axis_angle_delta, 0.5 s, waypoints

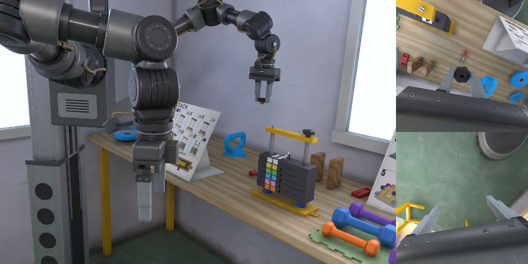R 352 -552 1014, 0 0 -100, 0 100 0, 110. L 601 248 1089, -1 0 -100, -81 59 1, 35. Base. Camera 491 -1171 1308, -9 96 -25, 99 10 3

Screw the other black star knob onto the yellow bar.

right position: 0.0 0.0 0.0; rotation: -0.98 0.21 -0.04 0.1
left position: -0.1 0.1 0.0; rotation: -0.64 -0.77 -0.02 0.1; gripper: 2.5
base: 0.0 0.0 -11.6
